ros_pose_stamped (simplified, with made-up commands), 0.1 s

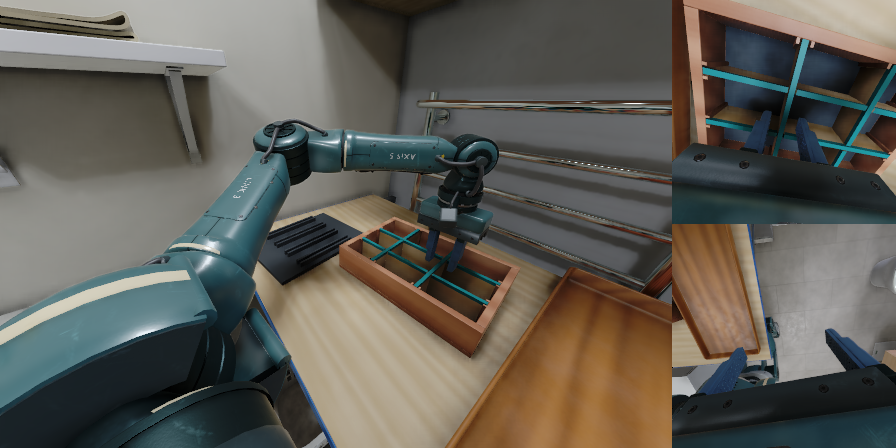R 349 -331 324, 0 0 -100, 0 -100 0, 110. L 498 196 73, 0 0 -100, 0 100 0, 36. Base. Head 48 29. Camera 90 67 361, 59 65 -48, 74 -67 0
right_pose: {position: {x: 0.3489, y: -0.3307, z: 0.3240}, orientation: {x: 1.000, y: 0.000, z: 0.000, w: 0.000}}
right_gripper: {position: 0.1100}
left_pose: {position: {x: 0.4975, y: 0.1962, z: 0.0735}, orientation: {x: -0.002, y: 1.000, z: -0.002, w: 0.001}}
left_gripper: {position: 0.0356}
base: {forward: 0.0000, left: 0.0000, turn_left: 0.000}
head: {pan: 0.836, tilt: 0.506}

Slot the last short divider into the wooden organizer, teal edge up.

right_pose: {position: {x: 0.3487, y: -0.3308, z: 0.3239}, orientation: {x: 1.000, y: 0.000, z: 0.000, w: 0.000}}
left_pose: {position: {x: 0.4862, y: 0.1970, z: 0.1185}, orientation: {x: -0.002, y: 1.000, z: -0.002, w: 0.001}}
left_gripper: {position: 0.0596}
base: {forward: -0.0001, left: -0.0001, turn_left: 0.000}
